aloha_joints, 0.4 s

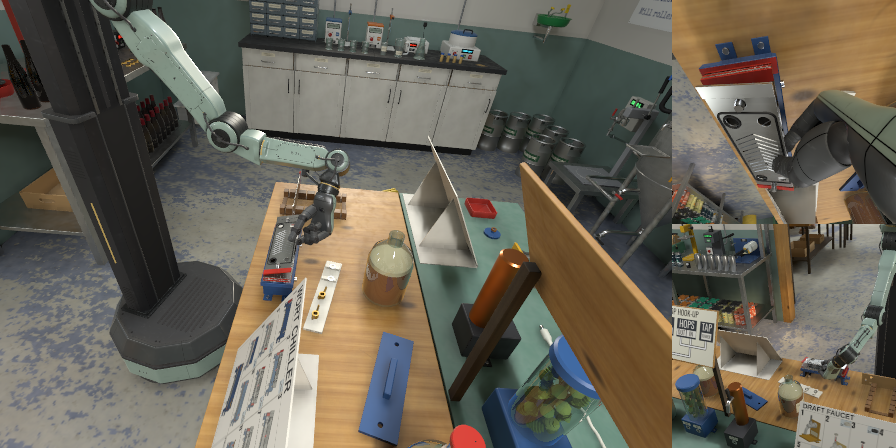R joints -6 32 58 -41 -99 -52, 603 -127 106, -41 -88 -23, 38 7 -92, 0, tips 19 48 147, 22 65 150, 8 54 76, -13 52 67. Torso joints 728. Base. Camera 870 -845 757, -16 78 -61, 96 27 9
[-0.098, 0.559, 1.007, -0.718, -1.731, -0.915, 0.00, 0.019, 0.048, 0.147, 0.022, 0.065, 0.150, 0.008, 0.054, 0.076, -0.013, 0.052, 0.067, 0.728, 0.000, 0.000, 0.000]

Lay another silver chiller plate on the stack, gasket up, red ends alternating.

[-0.097, 0.528, 1.075, -0.708, -1.719, -0.913, 0.00, 0.019, 0.045, 0.147, 0.022, 0.067, 0.149, 0.008, 0.053, 0.077, -0.013, 0.052, 0.067, 0.728, 0.000, 0.000, 0.000]
